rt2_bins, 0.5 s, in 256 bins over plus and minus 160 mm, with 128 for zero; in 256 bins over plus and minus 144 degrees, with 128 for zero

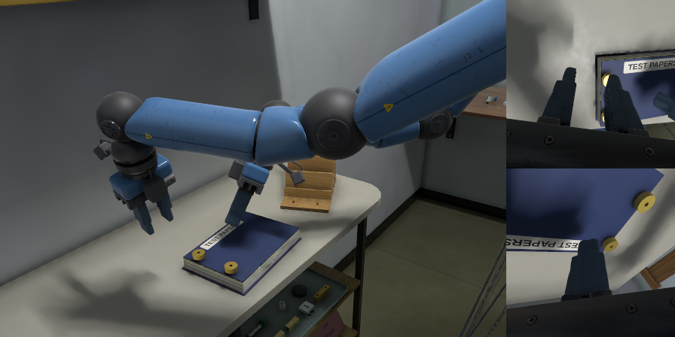R 613 140 891, 30 44 -84, -43 85 29, 0. L 711 259 941, 6 -25 -97, -41 -89 21, 33. Base. Camera 271 812 1336, 36 -84 -41, -93 -38 -5

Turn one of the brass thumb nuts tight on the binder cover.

0 114 112 126 138 160 96 254 92 95 77 139 131 137 165 128 128 128
